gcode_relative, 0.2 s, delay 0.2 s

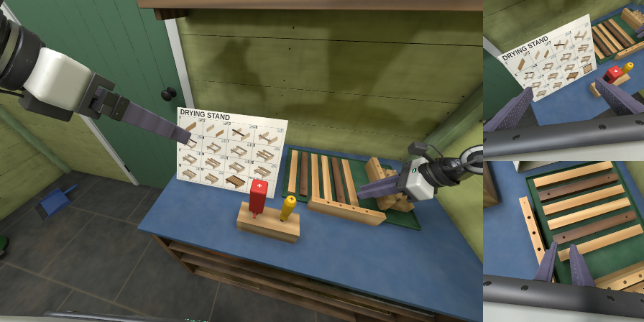R 498 -378 898, 28 36 -89, 79 -61 0, 25. L 412 193 1184, 56 -32 -77, -50 -87 0, 128. Base. Head 5 45. Camera 151 7 1357, 71 6 -71, 9 -100 0

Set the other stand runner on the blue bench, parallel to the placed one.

T1 G91 G1 X23.4 Y-30.7 Z2.4 A0.4 B-0.7 C-13.8 S25.2
